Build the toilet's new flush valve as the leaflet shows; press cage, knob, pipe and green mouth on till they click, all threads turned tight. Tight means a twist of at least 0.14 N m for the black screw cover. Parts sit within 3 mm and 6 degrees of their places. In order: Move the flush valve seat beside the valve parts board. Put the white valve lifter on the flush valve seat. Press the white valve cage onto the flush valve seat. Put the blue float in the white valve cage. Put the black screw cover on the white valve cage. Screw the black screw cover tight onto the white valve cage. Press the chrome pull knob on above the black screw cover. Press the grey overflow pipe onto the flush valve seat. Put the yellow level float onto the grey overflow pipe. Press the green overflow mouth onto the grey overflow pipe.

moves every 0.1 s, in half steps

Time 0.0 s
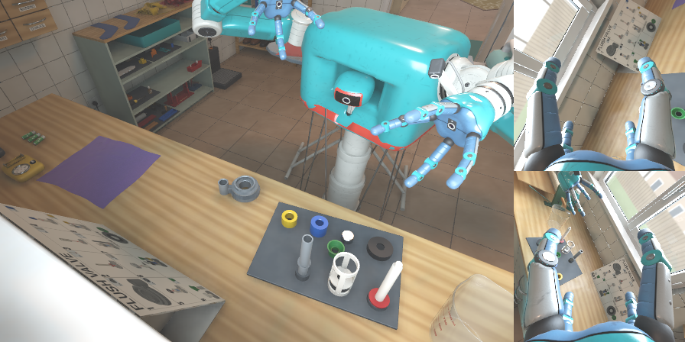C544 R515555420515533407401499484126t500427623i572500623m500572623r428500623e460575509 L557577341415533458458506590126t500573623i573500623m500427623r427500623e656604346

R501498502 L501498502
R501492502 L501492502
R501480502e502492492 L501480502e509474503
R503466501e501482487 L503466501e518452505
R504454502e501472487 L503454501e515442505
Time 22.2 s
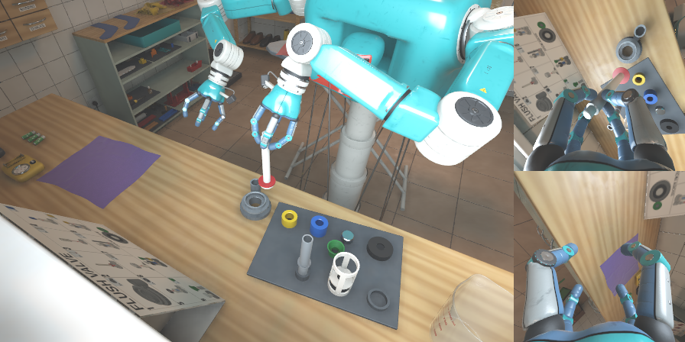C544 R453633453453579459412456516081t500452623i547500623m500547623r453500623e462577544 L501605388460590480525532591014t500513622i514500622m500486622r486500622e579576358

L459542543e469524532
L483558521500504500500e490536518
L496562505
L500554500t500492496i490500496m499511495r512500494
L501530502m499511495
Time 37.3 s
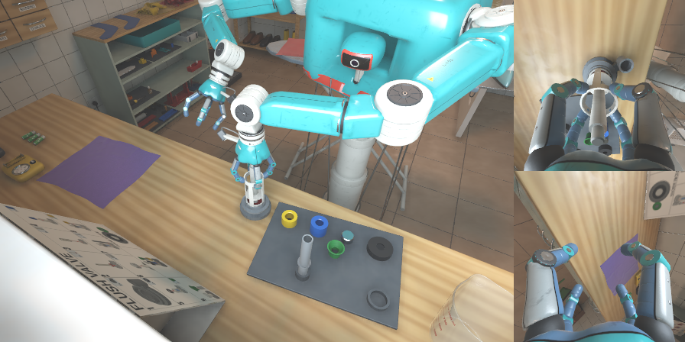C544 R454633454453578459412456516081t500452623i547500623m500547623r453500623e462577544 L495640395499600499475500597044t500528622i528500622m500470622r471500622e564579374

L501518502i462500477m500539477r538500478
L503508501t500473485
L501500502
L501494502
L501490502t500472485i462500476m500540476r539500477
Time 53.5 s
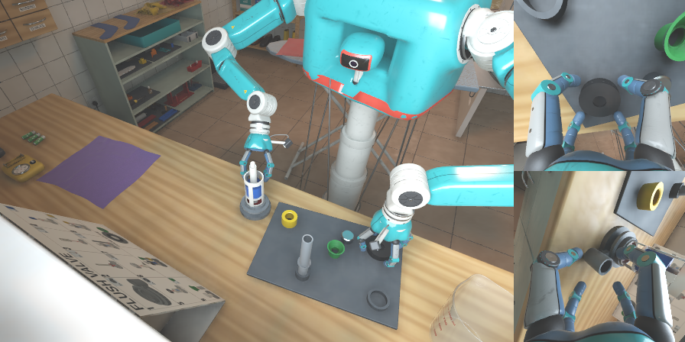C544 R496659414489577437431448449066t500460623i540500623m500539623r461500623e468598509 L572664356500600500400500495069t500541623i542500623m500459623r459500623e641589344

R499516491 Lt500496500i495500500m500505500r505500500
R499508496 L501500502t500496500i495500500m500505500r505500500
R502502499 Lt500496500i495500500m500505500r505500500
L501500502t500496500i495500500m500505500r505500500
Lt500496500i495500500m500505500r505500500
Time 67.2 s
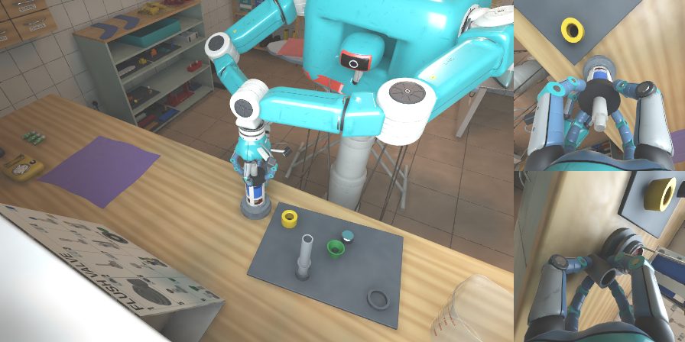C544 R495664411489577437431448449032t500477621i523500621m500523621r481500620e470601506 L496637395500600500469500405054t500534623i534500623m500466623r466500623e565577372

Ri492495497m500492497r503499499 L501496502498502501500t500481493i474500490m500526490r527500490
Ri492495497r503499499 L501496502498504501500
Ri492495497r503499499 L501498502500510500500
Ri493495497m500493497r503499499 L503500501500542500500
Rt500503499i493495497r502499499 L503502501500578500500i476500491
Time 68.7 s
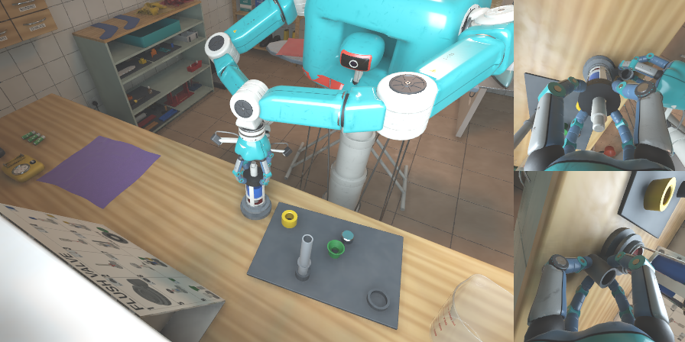C544 R495664411489577437431448449033t500477621i524500621m500523621r481500621e470601506 L496637395500600500446500584051t500532622i532500622m500467622r467500622e564574372

Ri493495497r502498499 L503500501499608498500
Ri493495498r502498500 L503500501498610501500
Rt500504499i493495498r502498500 L503500501500610500500
Ri492495497m500492497r503498499 L503500501499608498500
Ri493495497m500493497r503498499 L501500502499610498500
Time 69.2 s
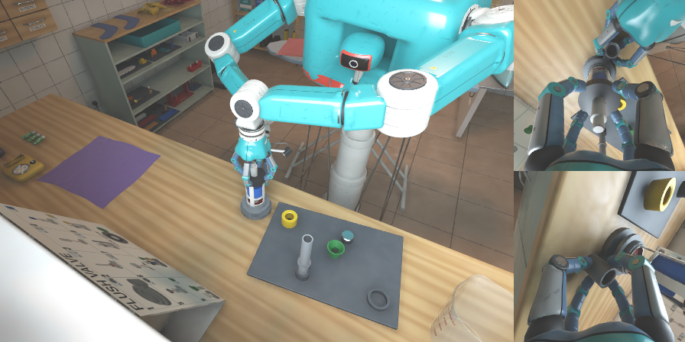C544 R495664411489577437431448449033t500477621i524500621m500523621r481500621e470601506 L496637395500600500544500590051t500532622i532500622m500467622r467500622e564573372

Rt500503499i494495497r502498499 L501500502500608500500
Rt500502500i495495498m500495498r500498500 L503500501500608500500
Ri495496498r500498500 L503500501498610501500
Rt500502499i495496498r500498500 L501500502498608501500
Ri496496499m500495498r500498500 L501500502499602498500
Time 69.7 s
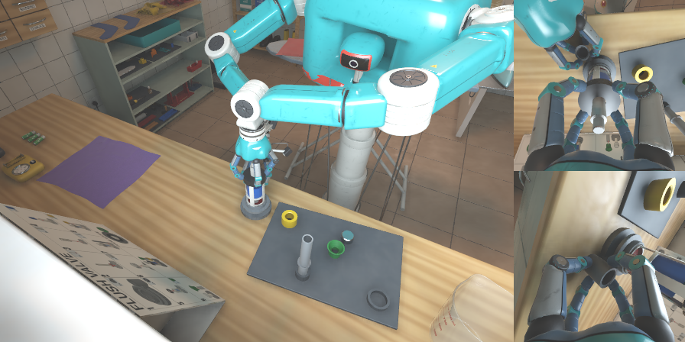C544 R495664411489577437431448449033t500477621i524500621m500524622r480500621e470601506 L496637395500600500600500509051t500532622i532500622m500467622r467500622e564572372

Rt500500499i497496499m500496498r499498500 L501500502499564498500
Rt500502500i495496499m500495498r501498500 L501500502500522500500
Rt500504499i492496497m500491497r504498499
Rt500507497i487496495m500486494r509497496
Rt500506498i489496496m500488495r507498497 Lt500487496i481501494m500519494r519501493
Rt500504498i491496496m500490496r504498498 Lt500496499i493500499m500507499r507500499
Rt500503499i492496497m500492497r502498499 L501498502t500501500i501500500m500499500r499500500
Ri493496497m500493497r502498499 Lt500502500i502500500m500498500r498500500
Ri493496497r502498499 L501496502t500503500i503500500m500497500r497500500
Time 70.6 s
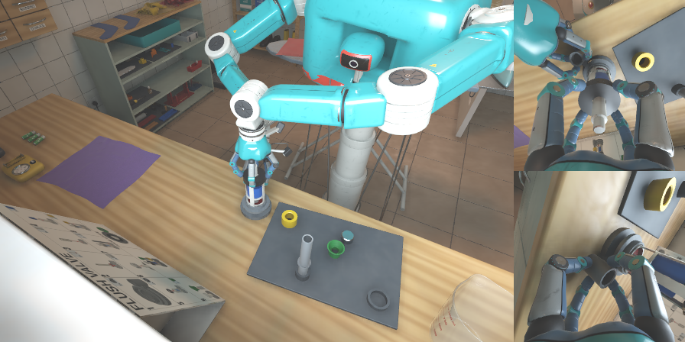C544 R495664411489577437431448449033t500477621i524500621m500523621r480500621e470601506 L496637395500600500600500490056t500534623i534500623m500465623r465500623e564571372

Ri493496497m500492497r503498499 Lt500504500i504500500m500496500r496500500
Rt500504499i492496497r503498499 L501494502500492500500t500508500i507500500m500493500r493500500
Ri492496497m500491496r504498499 L501496502500454500500i507500500
Ri492496497r504498499 L501498502498414501500e504510499
Ri492496497r503498499 L501498502499394503500
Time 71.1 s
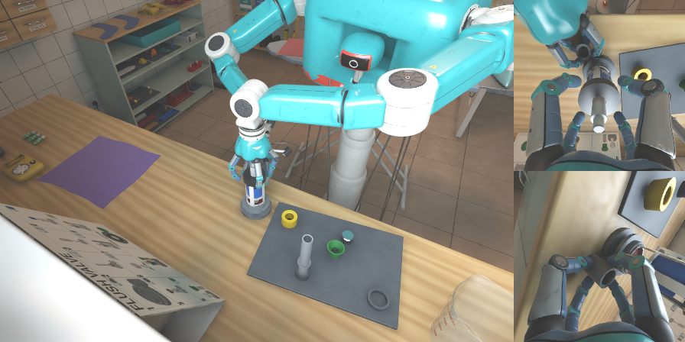C544 R495664411489577437431448449033t500477621i524500621m500523621r481500621e470601506 L496637395500600500597500524070t500542623i541500623m500458623r459500623e564572372

Ri493496497m500492497r503498499 L501496502501392502500
Rt500503499i494496498m500493497r502498499 L503498501503390501500
Ri494496498r502498500 L501498502500392500500
Ri494496498m500494498r501498500 L501496502500392500500
Ri494496498r501498500 L501496502501392502500
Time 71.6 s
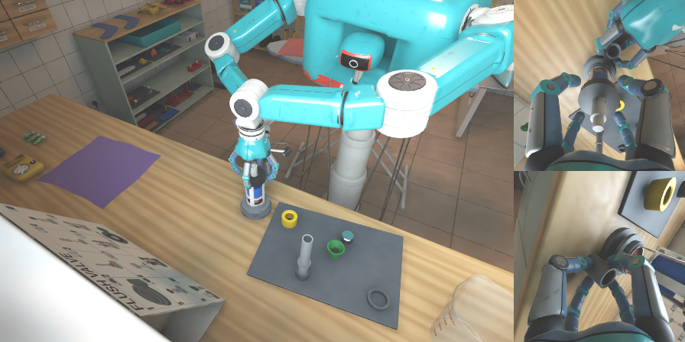C544 R495664411489577437431448449033t500477621i524500621m500524621r480500621e470601506 L496637395500600500520500598071t500543623i542500623m500458623r458500623e564573372

Ri494496498r502498499 L503498501501390502500
Ri495496498r501498499 L503498501500392500500t500500501
Ri495496498r501498499 L501498502500392500500
Rt500502499i495496498r501498499 L501496502501390502500
Rt500503499i494496498r502498500 L500496500499390503500
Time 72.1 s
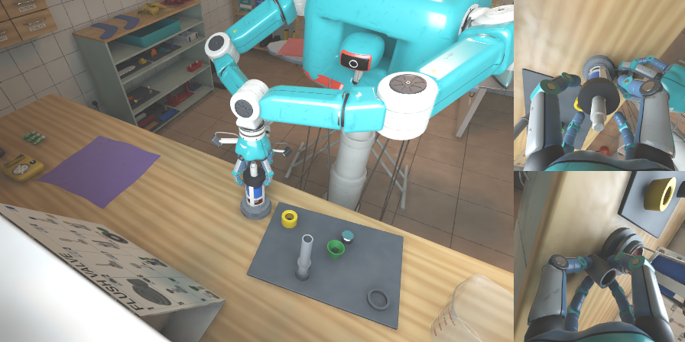C544 R495664411489577437431448449033t500477621i524500621m500524622r480500620e470601506 L496637395500600500434500575071t500543623i542500623m500458623r458500623e564574372

Ri493496498m499493497r503498500 L502498499500390500500
Rt500505499i492496497m499491496r505497499 L502498503500392500500e499512503
Ri492496497r505497498 L502498503500392500500
Rt500504499i493496497r503497499 L501498502501392502500
Rt500499500i496496498m499496498r499498500 L500496500501390502500
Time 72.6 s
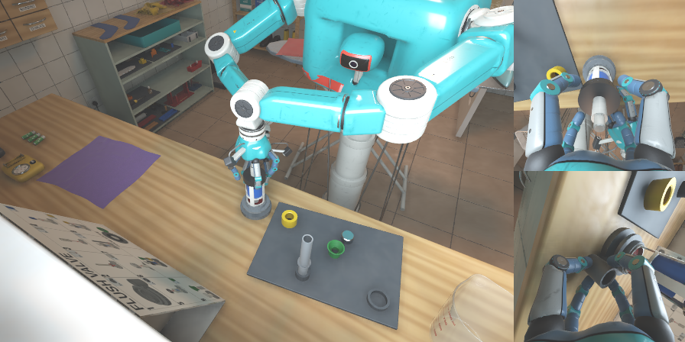C544 R495664411489577437431448449033t500477621i524500621m500523621r481500621e470601506 L496637395500600500404500472071t500543623i542500623m500458623r458500623e564576372

Rt500498501i500497500m500499500r496498501 L502496499500392500500
Rt500497501i501498500r496498501 L503496501500392500500
Rt500501500i497497499m499496499r501498500 L501498502500392500500
Rt500504499i493497498m499492497r506500498 L501498502500398500500
Rt500507497i490497496m499489495r510500496 L501498502500436500500
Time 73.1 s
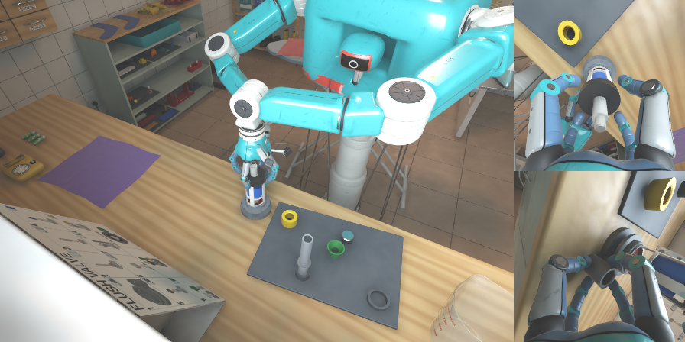C544 R495664411489577437431448449034t500476622i524500621m500523621r480500621e470601506 L496637395500600500468500405071t500543623i542500623m500458623r458500623e564577372

Rt500505498i491497497m499490496r507500497
Rt500503499i494497498m499492497r503500499
Ri495497498m499493497r502500499
Ri495497499m499494498 Lt500496500i496500501m500504501r504500501
Ri496496499m499494498r502500499 Lt500488500i488500501m500512501r512500501
Rt500502499i496496499m499495498 L501496502500502500500t500488499m500512500r512500500
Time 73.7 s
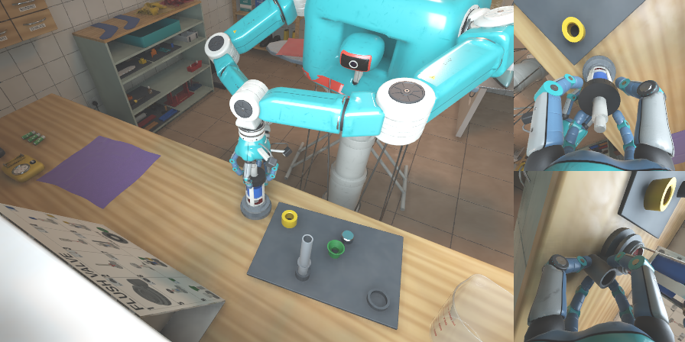C544 R495664411489577437431448449034t500476621i524500622m500523621r480500621e470601506 L496637395500600500471500404058t500536624i536500624m500464624r464500624e564577373

Ri496496498m499495498r501500499 Lt500496499i495500499m500505499r505500499
Ri497496499m499495498r501500500 L504496502500504500500t500491497i487500496m500513496r513500496
Rt500503499i496496498m499494498r502500499 Lt500484495i478500492m500523492r523500492
Rt500505498i493496497m499492496r505500498 Lt500481493i473500489m500528489r527500489
Rt500506498i492496497m499491496r506499498 L501496502501502502500i474500490
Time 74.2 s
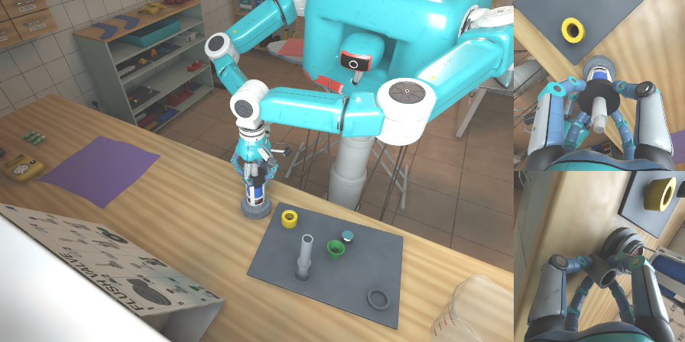C544 R495664411489577437431448449033t500477621i523500621m500523621r480500620e470601506 L496637395500600500469500405053t500533623i533500623m500466623r467500623e565577372

Ri492496497m499490496r506499498 L500496500501510502500
Rt500506498i491496497m499490496r506499498 L500498500498544501500r526500490
Ri491496497m499490496r506499498 L501500502497580499500
Rt500505498i492496497m499491496r505499498 L501500502499598498500
Ri493496497m499491497r504499498 L503500501500606500500
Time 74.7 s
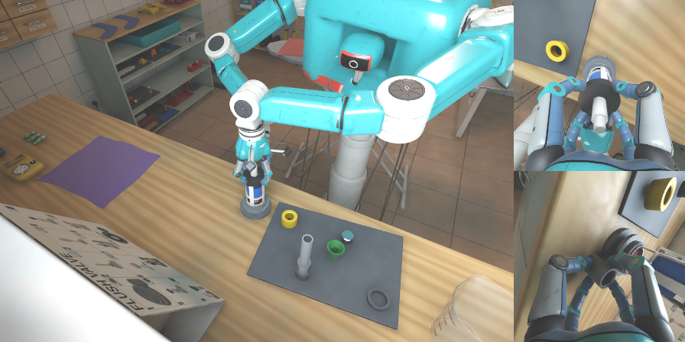C544 R495664411489577437431448449033t500477621i523500621m500523621r480500621e470601506 L495637395500600500420500440053t500533623i533500623m500467623r467500623e564576372

Rt500504498i493496497m499492497 L503500501500610500500
Ri494496498m499492498r503499499 L503500501499610498500
Ri494496498m499492497r503499499 L503500501499608498500
Rt500506498i491496497m499490496r506499498 L503500501500608500500
Rt500507498i490495496m499489495r507499498 L503500501500608500500
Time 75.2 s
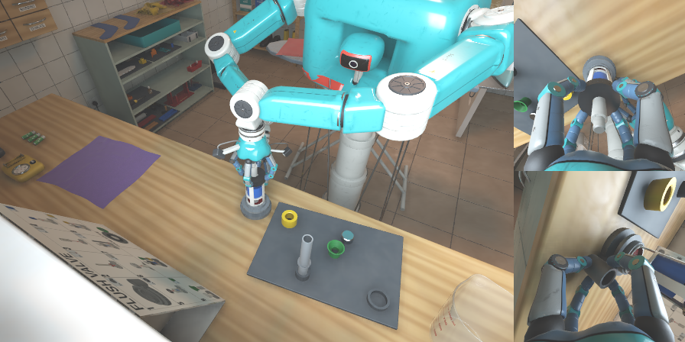C544 R495664411489577437431448449033t500477621i523500621m500523621r480500620e470601506 L496637395500600500407500538053t500533623i533500623m500467623r467500623e564574372

Ri490495496m499489495r507499498 L503500501500608500500
Rt500506498i491495497m499490496r506499498 L503500501500610500500
Rt500504498i492495497m499491496r504499498 L503500501497610499500
Rt500503499i494495498m499493497r502499499 L503500501497608499500
Rt500502499i496495498m499495498r501499499 L503500501499610498500
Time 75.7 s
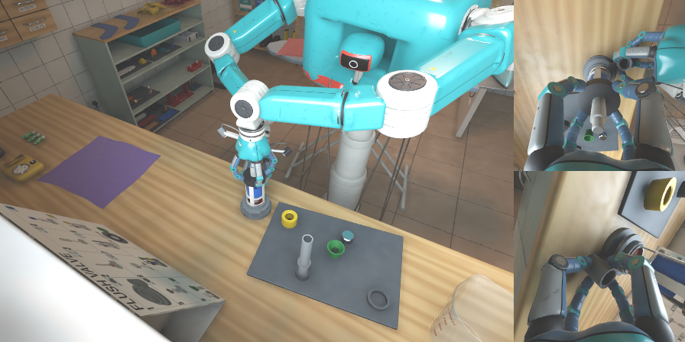C544 R495664411489577437431448449033t500477621i523500621m500523621r480500621e470601506 L496637395500600500484500599053t500533622i533500623m500467623r467500623e564573372

Rt500504499i496495498m499495498r501499500 L503500501500610500500
Ri495495498m499495498r502499500 L503500501500610500500
Rt500505498i493495498m499492497r504499499 L503500501499608498500
Ri493495498m499492497r504499499 L501500502499608498500
Ri494495498m499493497r503499499 L501500502499608498500
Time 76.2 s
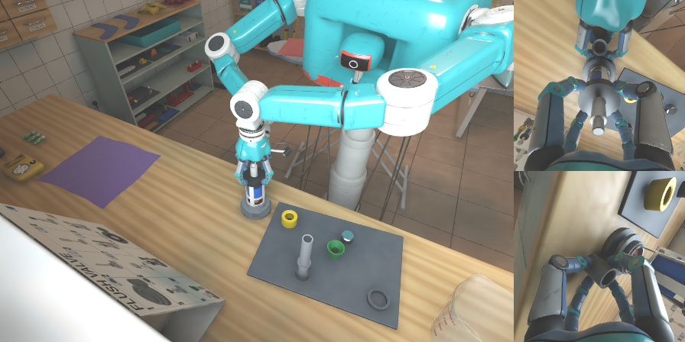C544 R495664411489577437431448449033t500477621i524500621m500523621r480500621e470601506 L496638395500600500576500564053t500533622i533500623m500467623r467500623e564572372

Rt500504499i495495498m499494498r502499499 L501500502500608500500
Rt500503499i495495498m499495498r501499499 L501500502500610500500
Ri496495498m499495498r501499499 L501500502498602501500
Ri496496499m499495498r501499500 L501500502498564501500
Ri496496499m499495498r501499500
